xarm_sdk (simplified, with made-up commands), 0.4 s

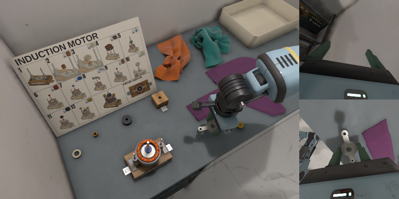R 228 -496 877, 1 0 -100, 36 -93 0, 47. L 172 196 652, 63 -16 -76, 18 98 -6, 110. Base. Camera 400 -170 1507, 8 -54 -84, -99 -15 0
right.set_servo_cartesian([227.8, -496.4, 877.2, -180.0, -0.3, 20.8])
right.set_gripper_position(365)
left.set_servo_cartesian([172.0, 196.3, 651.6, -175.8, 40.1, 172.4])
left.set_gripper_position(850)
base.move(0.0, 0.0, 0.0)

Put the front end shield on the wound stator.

right.set_servo_cartesian([268.0, -465.8, 949.9, -180.2, -0.5, 25.9])
right.set_gripper_position(274)
left.set_servo_cartesian([171.9, 196.6, 651.5, -175.7, 40.1, 172.4])
